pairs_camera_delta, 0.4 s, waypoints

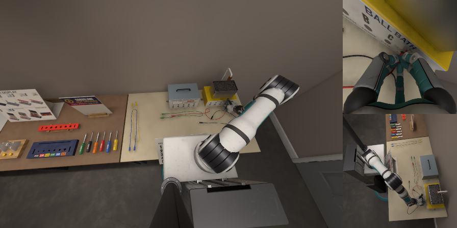R 526 -80 1093, -8 -25 96, 97 20 13, 7, tips 0 -10 145, 10 -3 145, 5 9 145, -8 12 146, -13 -5 147. Base. Camera 1792, 0 -46 -89

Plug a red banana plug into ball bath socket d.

position x=+0 y=-14 z=+5 rotation rx=+0.4 ry=+0.4 rz=-0.1 grip=-7 thumb thumb_x=+0 thumb_y=+3 thumb_z=-2 index index_x=-5 index_y=+1 index_z=-3 middle middle_x=-3 middle_y=-4 middle_z=-3 ring ring_x=+5 ring_y=-8 ring_z=-4 little little_x=+8 little_y=+4 little_z=-4 | base forward=+0 left=+0 turn_left=+0.0
